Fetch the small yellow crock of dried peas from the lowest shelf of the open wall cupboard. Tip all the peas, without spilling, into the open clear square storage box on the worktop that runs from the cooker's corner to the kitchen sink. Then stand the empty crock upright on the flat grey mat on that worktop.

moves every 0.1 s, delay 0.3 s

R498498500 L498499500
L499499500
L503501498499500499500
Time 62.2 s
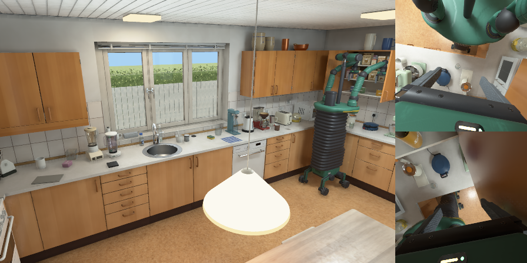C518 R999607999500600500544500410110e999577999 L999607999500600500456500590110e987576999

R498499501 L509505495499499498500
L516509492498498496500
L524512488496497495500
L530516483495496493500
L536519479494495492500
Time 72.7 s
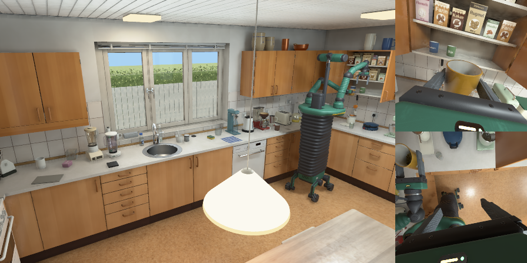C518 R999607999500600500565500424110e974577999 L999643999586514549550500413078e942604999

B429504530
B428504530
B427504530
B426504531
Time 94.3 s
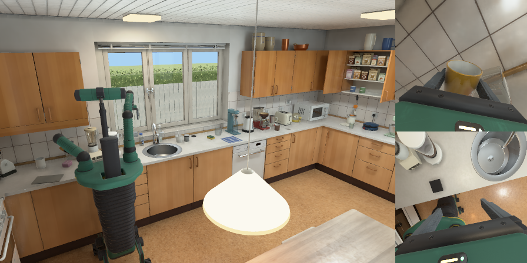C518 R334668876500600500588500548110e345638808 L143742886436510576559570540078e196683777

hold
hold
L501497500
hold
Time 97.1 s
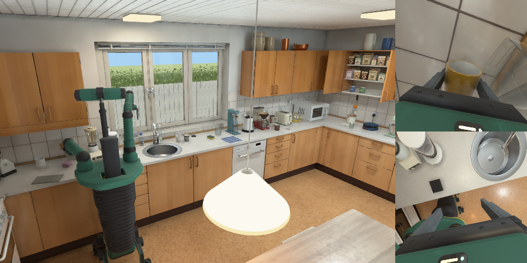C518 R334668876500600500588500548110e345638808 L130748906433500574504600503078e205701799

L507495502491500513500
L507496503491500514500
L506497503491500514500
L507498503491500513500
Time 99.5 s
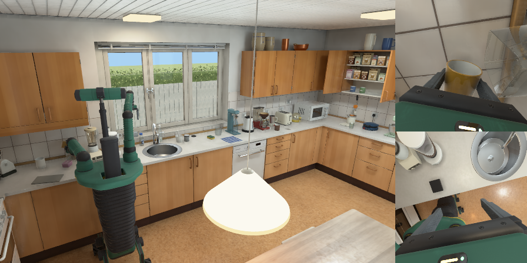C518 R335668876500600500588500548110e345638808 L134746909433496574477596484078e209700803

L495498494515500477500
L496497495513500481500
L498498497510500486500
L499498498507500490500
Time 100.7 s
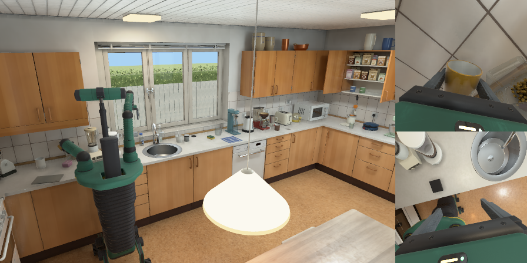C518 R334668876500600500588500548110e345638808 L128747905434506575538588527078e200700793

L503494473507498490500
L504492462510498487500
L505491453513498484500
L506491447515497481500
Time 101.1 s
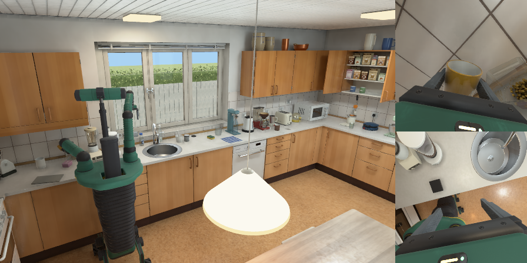C518 R334668876500600500588500548110e345638808 L128746902434507574542586529078e199697791

L506491442516496480500
L506492440515496481500
L506493442514496483500
L506495444513496485500
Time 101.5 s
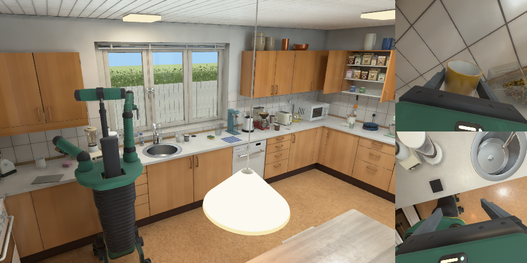C518 R334668876500600500588500548110e345638808 L130744886433509573556571543078e193687775

L506499444512497486500
L506502442512497487500e500496452
L507505439512496488500
L507508437511496489500
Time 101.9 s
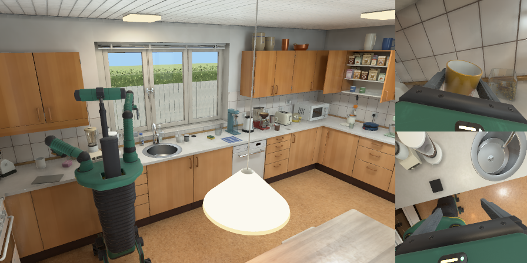C518 R334668875500600500588500548110e345638808 L133742858431513571569539561078e191679753

L507511438510496490500
L507512441509497491500
L506513448507498493500
L505514455505498496500e509511466
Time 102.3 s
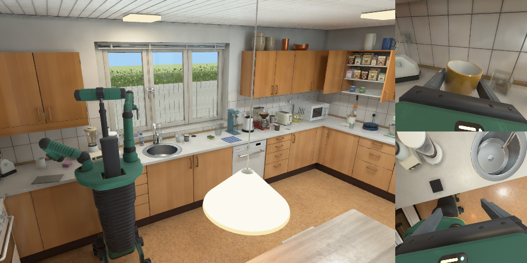C518 R334668876500600500588500548110e345638808 L136745832429514569571515569078e192678732

L505518463
L505522468
L504526471
L503528473500499500500
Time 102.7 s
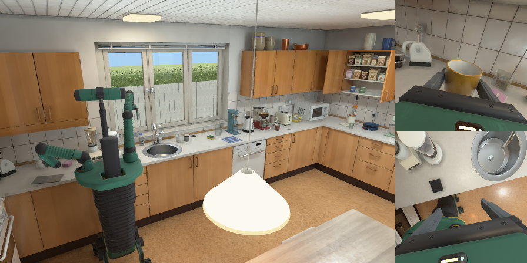C518 R334668875500600500588500548110e345638808 L138751810428514568569500573078e197682713

L503528477
L503526481
L503520486
L503513491
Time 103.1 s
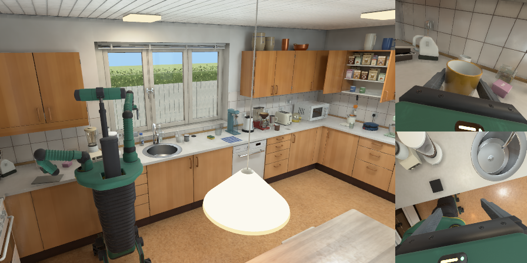C518 R334668875500600500588500548110e345638808 L139763797428513568568500573078e198691704

L502505495
hold
hold
hold
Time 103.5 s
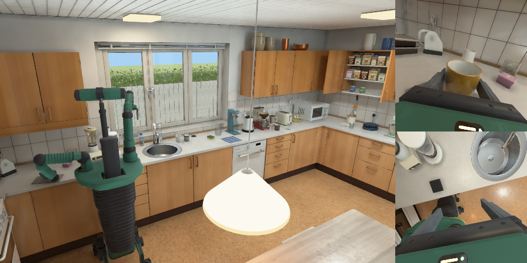C518 R334668875500600500588500548110e345638808 L140772791427513567568500573078e198699700

L502498500
L502500500
L501502500
L501502499
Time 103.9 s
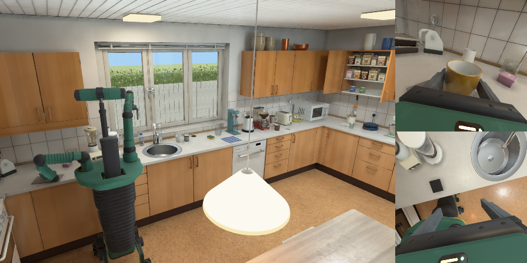C518 R334668876500600500588500548110e345638808 L140773790427514567568500573078e198700700

L501502499
L501502500
L502501500
L502501500
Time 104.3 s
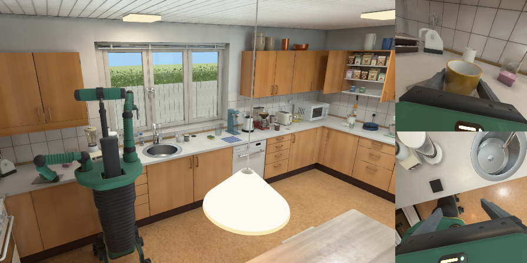C518 R334668876500600500588500548110e345638808 L140774790427514567568500573078e198701700

L502502500
L501498499
hold
hold
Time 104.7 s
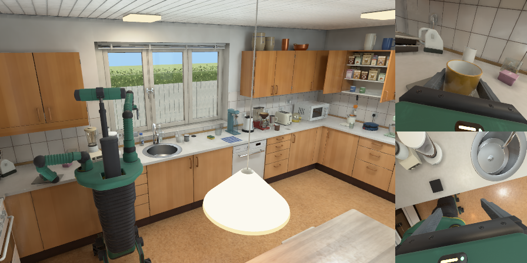C518 R334668875500600500588500548110e345638808 L140775790427513567568500573078e197702700

hold
hold
hold
L501498500500500500532
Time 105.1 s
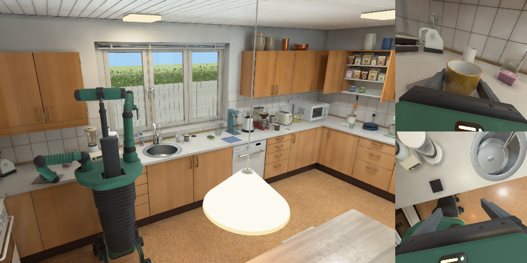C518 R334668876500600500588500548110e345638808 L140775790427514567568500573078e198702700

hold
hold
hold
hold
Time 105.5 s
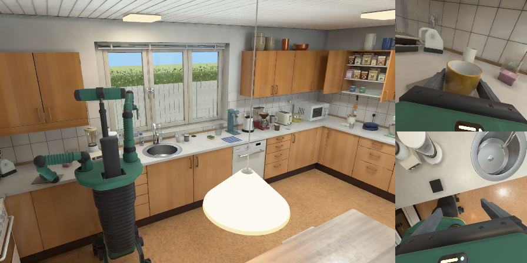C518 R334668875500600500588500548110e345638808 L140775790427514567568500573085e198702700

hold
L502496499
L502493499
L503486499499500500500
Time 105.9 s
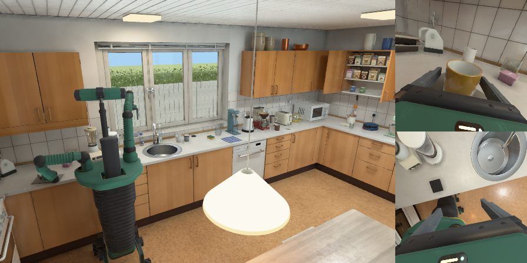C518 R334668875500600500588500548110e345638808 L140775790427514567568500573110e198702700

L503477498498500500500
L504469497496500500500
L505464497494501499500
L505461497492501497500
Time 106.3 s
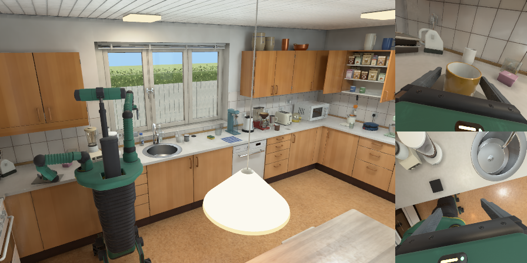C518 R334668875500600500588500548110e345638808 L140773790427514567568500573110e198699700

L505461496490501495500
L505461496488501492500
L506462496486502490500
L507464497486502490500e553448524
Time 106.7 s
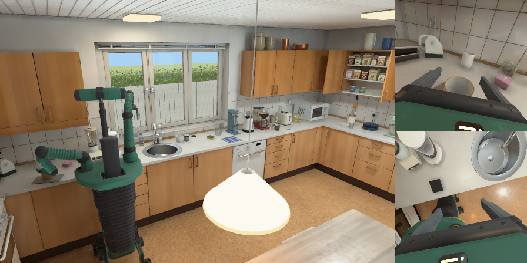C518 R334668875500600500588500548110e345638808 L142759789428522566569505573110e205679702

L506470496486501490500e546468510
L504477495488501491500e533485498
L503483496491501493500e519495492
L502490497495501496500e509500492
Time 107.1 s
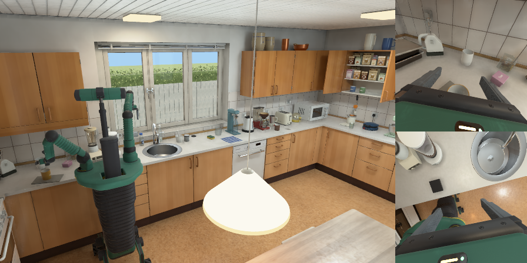C518 R334668876500600500588500548110e345638808 L144743787434543561571509570110e225652713

L501495499
hold
hold
hold
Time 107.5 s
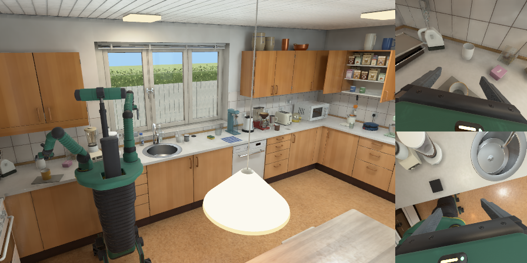C518 R335668876500600500588500548110e345638808 L145736786440558555573511568110e235648712

hold
hold
L501499500
hold
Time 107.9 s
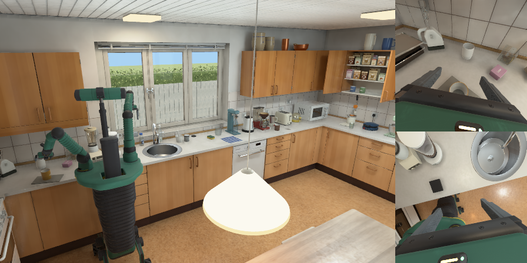C518 R334668876500600500588500548110e345638808 L145736786440559555573511567110e235648711

hold
hold
hold
hold
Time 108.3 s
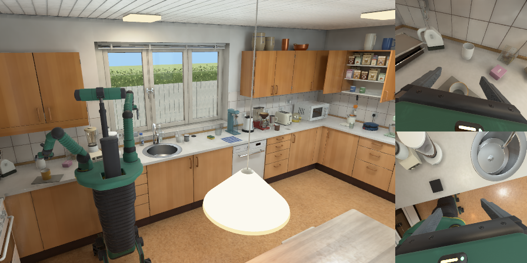C518 R334668876500600500588500548110e345638808 L145736786440558555573511567110e235648712

hold
hold
hold
hold
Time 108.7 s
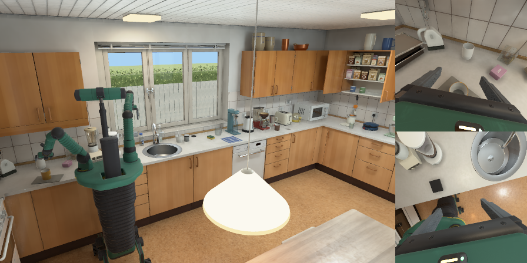C518 R334668876500600500588500548110e345638808 L145736786440558555573511567110e235648712

hold
hold
hold
hold
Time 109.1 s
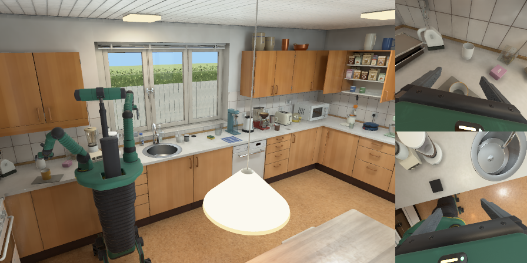C518 R334668876500600500588500548110e345638808 L145736786440558555573511567110e235648712

hold
hold
hold
hold
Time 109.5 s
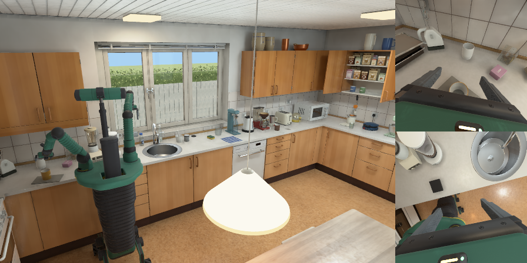C518 R334668876500600500588500548110e345638808 L145736786440558555573511567110e235648712

hold
hold
hold
hold
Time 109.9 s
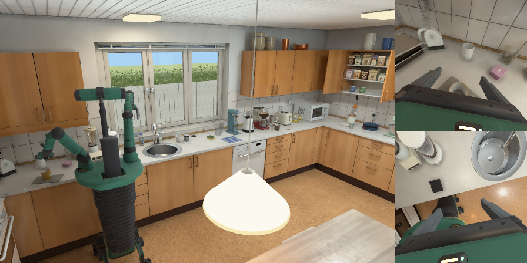C518 R334668876500600500588500548110e345638808 L145736786440558555573511567110e235648712

done
